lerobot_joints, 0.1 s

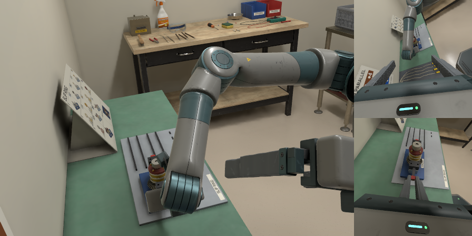R joints 104 5 -127 71 -83 105 154, 675 -208 80, -10 -72 -69, -99 14 0, 15. L joints 80 40 -34 96 110 -88 132, 617 146 388, 13 -81 -57, -91 12 -40, 128. Torso joints 660. Base. Camera 863 439 685, -30 -83 -47, -92 38 -8
{"right_j1.pos": 104.2, "right_j2.pos": 5.4, "right_j3.pos": -127.2, "right_j4.pos": 70.7, "right_j5.pos": -83.0, "right_j6.pos": 104.7, "right_j7.pos": 154.2, "right_grip.pos": 12, "left_j1.pos": 80.0, "left_j2.pos": 40.1, "left_j3.pos": -34.1, "left_j4.pos": 96.2, "left_j5.pos": 110.2, "left_j6.pos": -88.4, "left_j7.pos": 131.8, "left_grip.pos": 100, "t1.pos": 659.8, "forward.pos": 0.0, "left.pos": 0.0, "turn_left.pos": 0.0}

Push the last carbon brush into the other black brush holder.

{"right_j1.pos": 104.4, "right_j2.pos": 6.1, "right_j3.pos": -127.4, "right_j4.pos": 71.4, "right_j5.pos": -83.2, "right_j6.pos": 104.5, "right_j7.pos": 154.2, "right_grip.pos": 6, "left_j1.pos": 80.0, "left_j2.pos": 40.2, "left_j3.pos": -34.1, "left_j4.pos": 96.2, "left_j5.pos": 110.2, "left_j6.pos": -88.4, "left_j7.pos": 131.8, "left_grip.pos": 100, "t1.pos": 659.9, "forward.pos": 0.1, "left.pos": -0.1, "turn_left.pos": 0.0}
